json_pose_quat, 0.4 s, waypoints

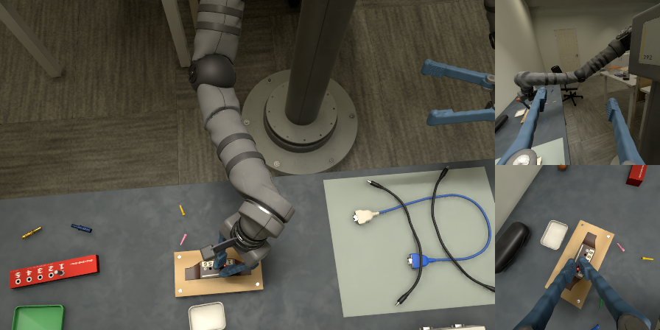R 727 -318 65, 28 -37 -88, -79 -61 0, 5. L 442 103 295, -20 -98 -7, -93 21 -29, 124. Camera 815 -258 1001, -33 0 -95, 5 100 -1
{"right": {"position": [0.727, -0.318, 0.065], "rotation": [0.106, 0.870, -0.430, 0.215], "gripper": 0.005}, "left": {"position": [0.442, 0.103, 0.295], "rotation": [0.458, 0.374, -0.629, 0.506], "gripper": 0.124}}

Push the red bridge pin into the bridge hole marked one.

{"right": {"position": [0.728, -0.309, 0.061], "rotation": [0.107, 0.870, -0.431, 0.215], "gripper": 0.000}}
